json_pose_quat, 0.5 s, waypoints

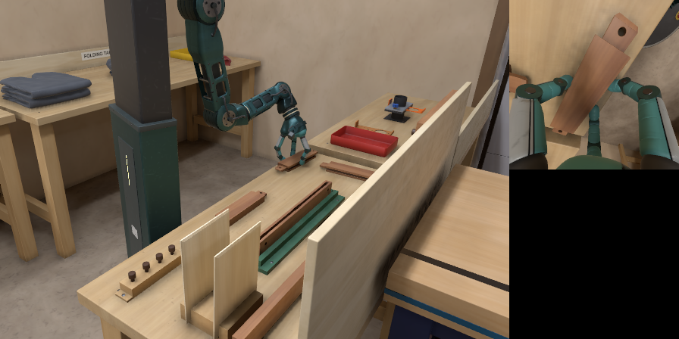R 424 -41 801, 0 -1 -100, -24 97 -1, 55, tips 0 -45 153, 27 16 150, -28 16 150. Base. Camera -536 -1106 1422, 54 73 -43, 81 -58 3
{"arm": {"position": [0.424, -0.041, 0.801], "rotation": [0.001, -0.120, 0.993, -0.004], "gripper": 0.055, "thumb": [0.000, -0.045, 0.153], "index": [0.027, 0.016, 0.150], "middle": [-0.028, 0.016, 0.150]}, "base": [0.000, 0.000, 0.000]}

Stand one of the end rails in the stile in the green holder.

{"arm": {"position": [0.422, -0.048, 0.830], "rotation": [0.015, -0.103, 0.994, -0.017], "gripper": 0.040, "thumb": [0.000, -0.023, 0.147], "index": [0.022, 0.005, 0.148], "middle": [-0.023, 0.006, 0.147]}}
